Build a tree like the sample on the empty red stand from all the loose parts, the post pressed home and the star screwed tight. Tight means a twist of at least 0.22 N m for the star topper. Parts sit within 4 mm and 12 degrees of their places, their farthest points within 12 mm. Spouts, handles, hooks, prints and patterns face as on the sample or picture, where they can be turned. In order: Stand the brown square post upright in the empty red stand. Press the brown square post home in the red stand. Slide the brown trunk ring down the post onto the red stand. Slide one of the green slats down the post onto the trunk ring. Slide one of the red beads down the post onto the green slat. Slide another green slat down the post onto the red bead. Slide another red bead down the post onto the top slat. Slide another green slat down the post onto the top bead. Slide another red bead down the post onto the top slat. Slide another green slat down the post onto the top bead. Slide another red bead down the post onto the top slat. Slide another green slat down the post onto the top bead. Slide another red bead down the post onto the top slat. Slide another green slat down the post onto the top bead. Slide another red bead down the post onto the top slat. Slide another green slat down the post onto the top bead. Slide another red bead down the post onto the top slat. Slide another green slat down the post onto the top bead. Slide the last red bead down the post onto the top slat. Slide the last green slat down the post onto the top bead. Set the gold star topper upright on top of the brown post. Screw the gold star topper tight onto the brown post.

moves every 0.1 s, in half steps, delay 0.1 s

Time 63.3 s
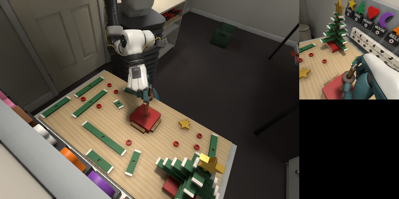C550 R510621348537593498494500400016t517525607i517567607m506545563r490543555l478542551e464615439

R501594503
R501596504
R499590504
R499564504
R501532503
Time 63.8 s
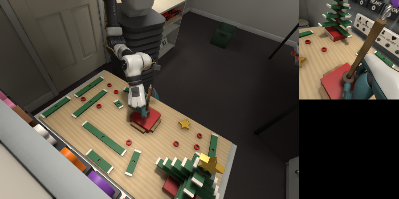C550 R510645348537593498494500400016t517525607i517567607m506545563r490543555l478542551e462619446

R501510503
hold
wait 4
R499498502
hold
Rt499507497i501492498
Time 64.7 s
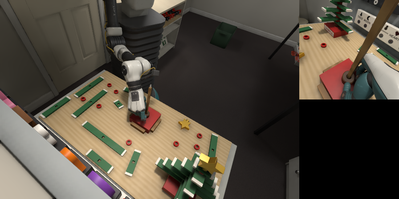C550 R510648348537593498494500400016t517525607i517567607m506545563r490543555l478542551e462619446

hold
hold
Rt500503499i501496499
Rt501500500i500499500
Rt501498500i500502500
